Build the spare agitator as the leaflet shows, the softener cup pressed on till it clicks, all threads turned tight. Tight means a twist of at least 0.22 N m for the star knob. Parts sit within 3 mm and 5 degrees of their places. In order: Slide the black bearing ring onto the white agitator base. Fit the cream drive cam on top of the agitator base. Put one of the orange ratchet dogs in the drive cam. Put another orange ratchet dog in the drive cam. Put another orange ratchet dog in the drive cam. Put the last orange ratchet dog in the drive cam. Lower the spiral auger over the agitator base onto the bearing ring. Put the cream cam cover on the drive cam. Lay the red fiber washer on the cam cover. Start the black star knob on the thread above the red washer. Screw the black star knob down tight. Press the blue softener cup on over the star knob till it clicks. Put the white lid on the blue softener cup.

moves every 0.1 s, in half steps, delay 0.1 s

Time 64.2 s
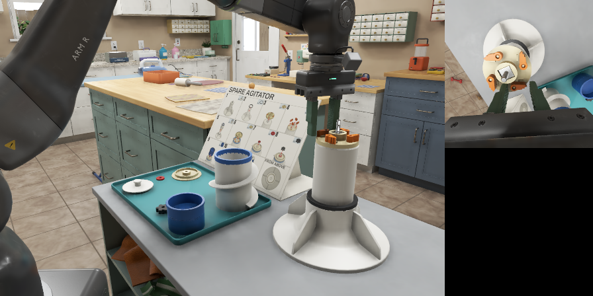C518 R551548425500600500405500469037e474457384

R498472500
R481462512500496500513
R452466530500492500500
R426488551500486500530
R409516564500482500500
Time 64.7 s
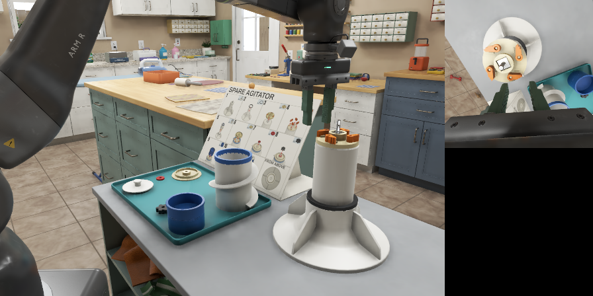C518 R547543428500600500406500466036e470455384

R404538571500480500527
R404548571500480500500
R404552569500480500515
R405556566502480500500
R415556560502482500513
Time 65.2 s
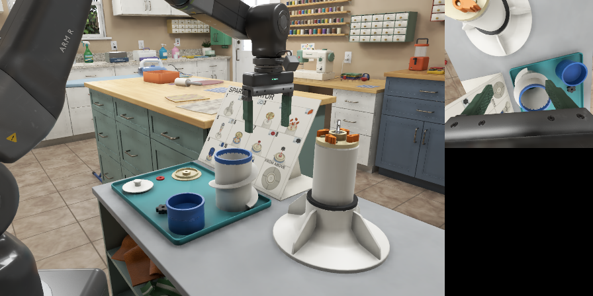C518 R522552447500600499413500450097e459453391

R428552548500486500500
R447544535500490502500
R468536521502494502500
R485522509
hold
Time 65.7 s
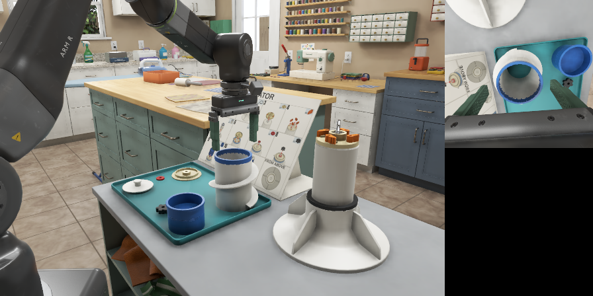C518 R505566459500600500420500440110e454457401

R498500498500500500500
hold
hold
R498510500
R496524500
R496534500
